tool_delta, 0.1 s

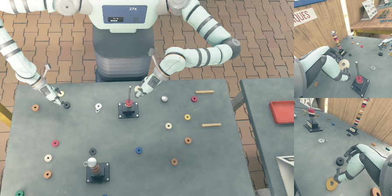R -302 1097 507, 42 88 20, 43 0 -90, 28, tips 13 11 90, 13 68 92, 5 37 62. L 48 874 453, -43 89 19, 40 0 92, 16, tips 14 -19 91, 14 -58 92, 5 -38 54. Base. Camera 1142, 9 90 43, 100 -10 0

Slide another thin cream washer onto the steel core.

R501500500500500500499t500500500i500499500m500500499 L510501506499501502485t499498498i501505498m500500500 B500500500
